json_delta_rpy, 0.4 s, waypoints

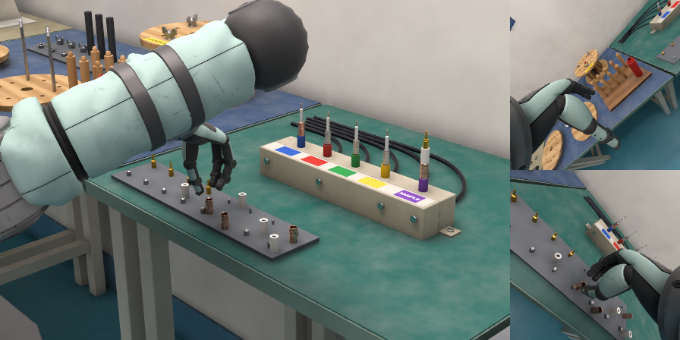R 514 -37 55, 0 0 -100, 100 -1 0, 18, tips 13 24 105, 20 54 106, 5 54 105. L 373 466 290, 0 0 -100, -100 0 0, 81, tips 13 10 103, 18 -89 104, 3 -90 105. Base. Camera -185 -946 544, 61 70 -38, 75 -66 -2

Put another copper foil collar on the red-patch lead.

{"right": {"position": {"x": 0.0, "y": -0.2, "z": -23.4}, "rotation": {"roll": 0.0, "pitch": 0.1, "yaw": 0.0}, "index": {"index_x": 0.0, "index_y": -0.1, "index_z": 0.0}, "middle": {"middle_x": 0.0, "middle_y": 0.1, "middle_z": 0.0}}, "left": {"position": {"x": 0.3, "y": -0.1, "z": -0.2}}, "base": {"forward": -0.1, "left": 0.2, "turn_left": 0.0}}
